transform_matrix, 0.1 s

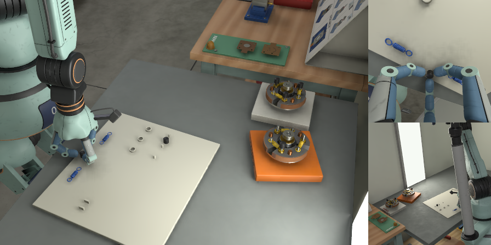R 219 -154 12, -1 0 -100, -7 -100 0, 20, tips 0 -18 132, 16 9 132, -15 9 133. Base. Camera 666 -708 717, -24 70 -67, 95 32 0
matrix: 0.998 -0.069 -0.008 0.219 -0.069 -0.998 0.003 -0.154 -0.009 -0.003 -1.000 0.012; gripper: 0.020; thumb: 0.000 -0.018 0.132; index: 0.016 0.009 0.132; middle: -0.015 0.009 0.133
base: 0.000 0.000 0.000

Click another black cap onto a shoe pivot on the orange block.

matrix: 0.998 -0.069 -0.007 0.220 -0.069 -0.998 0.003 -0.154 -0.007 -0.003 -1.000 0.012; index: 0.015 0.009 0.132; middle: -0.015 0.009 0.132
